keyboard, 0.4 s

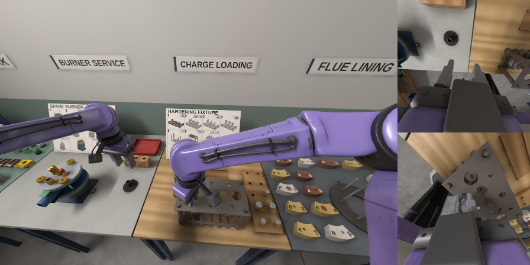R -24 446 201, 1 100 0, 55 0 83, 16. L -283 416 325, 0 100 0, 98 0 -19, 47. Base. Camera 1483, 0 63 78, 100 0 0

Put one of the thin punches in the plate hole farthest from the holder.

R> f15 x16
